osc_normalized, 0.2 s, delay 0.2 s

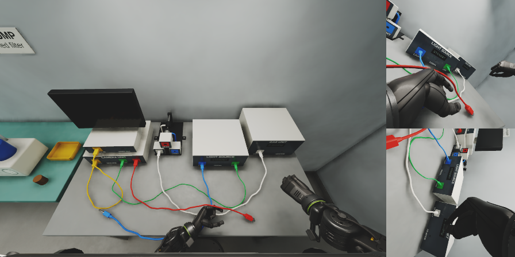R 333 -372 1021, 58 -50 -64, 64 76 -1, 0, tips 12 34 103, 15 43 105, 5 37 57, -8 35 50, -18 34 46. L 242 -112 910, -3 -99 -15, -100 3 -3, 16, tips 13 -19 104, 13 -60 105, 6 -37 62, -8 -34 56, -18 -33 49. Base. Head 0 50. Camera 127 -3 1590, 65 0 -76, 0 -100 0

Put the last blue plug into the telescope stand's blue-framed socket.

[0.000, 0.000, 0.000, 0.000, 0.000, 0.000, 1.00, 0.000, 0.000, 0.000, 0.000, 0.000, 0.000, 0.000, 0.000, 0.000, 0.000, 0.000, 0.000, 0.000, 0.000, 0.000, -0.002, 0.125, 0.025, 0.116, 0.001, -0.001, 0.59, 0.000, 0.000, 0.000, 0.000, 0.000, 0.000, 0.000, 0.000, 0.000, 0.000, 0.000, 0.000, 0.000, 0.000, 0.000, 0.000, 0.000, 0.000, 0.000, 0.000]
